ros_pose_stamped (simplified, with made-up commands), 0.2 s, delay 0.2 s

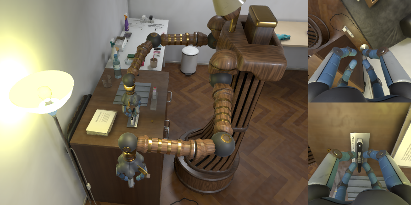R 625 231 925, -2 2 -100, 76 -65 -3, 35, tips 0 -27 179, 27 0 179, 0 27 179, -27 0 178. L 502 780 1018, 0 0 -100, -17 99 0, 33, tips 0 26 179, 26 0 179, 0 -26 178, -27 0 179. Base. Camera 311 1361 2062, 10 -74 -67, -99 -14 0
right_pose: {position: {x: 0.6250, y: 0.2313, z: 0.9255}, orientation: {x: -0.909, y: -0.416, z: 0.007, w: 0.012}}
right_gripper: {position: 0.0349}
right_thumb: {thumb_x: 0.0000, thumb_y: -0.0272, thumb_z: 0.1789}
right_index: {index_x: 0.0271, index_y: 0.0002, index_z: 0.1793}
right_middle: {middle_x: -0.0001, middle_y: 0.0273, middle_z: 0.1786}
right_ring: {ring_x: -0.0274, ring_y: 0.0000, ring_z: 0.1783}
left_pose: {position: {x: 0.5025, y: 0.7803, z: 1.0175}, orientation: {x: 0.086, y: -0.996, z: 0.001, w: 0.002}}
left_gripper: {position: 0.0328}
left_thumb: {thumb_x: 0.0000, thumb_y: 0.0263, thumb_z: 0.1790}
left_index: {index_x: 0.0263, index_y: -0.0001, index_z: 0.1786}
left_middle: {middle_x: 0.0001, middle_y: -0.0261, middle_z: 0.1783}
left_ring: {ring_x: -0.0268, ring_y: 0.0004, ring_z: 0.1792}
base: {forward: 0.0000, left: 0.0000, turn_left: 0.000}

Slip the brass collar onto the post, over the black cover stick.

right_pose: {position: {x: 0.6244, y: 0.2313, z: 0.9656}, orientation: {x: -0.909, y: -0.416, z: 0.000, w: -0.001}}
right_gripper: {position: 0.0351}
right_thumb: {thumb_x: 0.0000, thumb_y: -0.0266, thumb_z: 0.1788}
right_index: {index_x: 0.0270, index_y: 0.0003, index_z: 0.1794}
right_middle: {middle_x: -0.0001, middle_y: 0.0274, middle_z: 0.1786}
right_ring: {ring_x: -0.0275, ring_y: 0.0000, ring_z: 0.1783}
left_pose: {position: {x: 0.5023, y: 0.7803, z: 1.0176}, orientation: {x: 0.086, y: -0.996, z: 0.001, w: 0.002}}
left_gripper: {position: 0.0329}
left_thumb: {thumb_x: 0.0000, thumb_y: 0.0262, thumb_z: 0.1790}
left_index: {index_x: 0.0264, index_y: 0.0000, index_z: 0.1786}
left_middle: {middle_x: 0.0000, middle_y: -0.0262, middle_z: 0.1783}
left_ring: {ring_x: -0.0267, ring_y: 0.0004, ring_z: 0.1792}
base: {forward: -0.0001, left: 0.0000, turn_left: 0.000}
